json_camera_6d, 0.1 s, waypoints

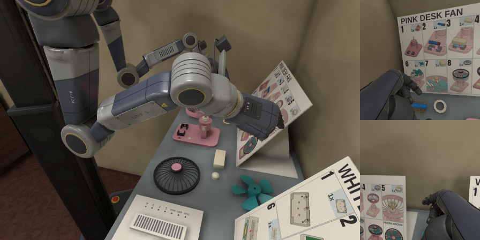R 184 3 455, 28 29 92, 92 18 -34, 72, tips 15 -12 123, 15 106 124, 6 44 75, -10 40 66, -21 39 60. L 175 -143 831, 10 98 15, -98 13 -15, 32, tips 15 -13 125, 15 -77 126, 6 -44 74, -10 -40 67, -21 -39 60. Base. Camera 490, -3 -84 -54
{"right": {"position": [0.184, 0.003, 0.455], "rotation": [0.263, -0.940, 0.215, 0.924, 0.182, -0.336], "gripper": 0.072, "thumb": [0.015, -0.012, 0.123], "index": [0.015, 0.106, 0.124], "middle": [0.006, 0.044, 0.075], "ring": [-0.010, 0.040, 0.066], "little": [-0.021, 0.039, 0.060]}, "left": {"position": [0.175, -0.143, 0.831], "rotation": [0.172, 0.135, -0.976, -0.980, 0.129, -0.154], "gripper": 0.032, "thumb": [0.015, -0.013, 0.125], "index": [0.015, -0.077, 0.126], "middle": [0.006, -0.044, 0.074], "ring": [-0.010, -0.040, 0.067], "little": [-0.021, -0.039, 0.060]}, "base": [0.000, 0.000, 0.000]}

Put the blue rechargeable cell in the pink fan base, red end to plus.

{"right": {"position": [0.184, 0.003, 0.455], "rotation": [0.259, -0.942, 0.212, 0.926, 0.179, -0.331], "gripper": 0.071, "thumb": [0.015, -0.012, 0.123], "index": [0.016, 0.106, 0.124], "middle": [0.006, 0.044, 0.075], "ring": [-0.010, 0.040, 0.066], "little": [-0.021, 0.040, 0.061]}, "left": {"position": [0.188, -0.129, 0.848], "rotation": [0.059, 0.226, -0.972, -0.997, 0.066, -0.046], "gripper": 0.024, "thumb": [0.015, -0.017, 0.125], "index": [0.015, -0.073, 0.125], "middle": [0.006, -0.043, 0.075], "ring": [-0.010, -0.041, 0.066], "little": [-0.021, -0.040, 0.061]}, "base": [0.000, 0.000, 0.000]}
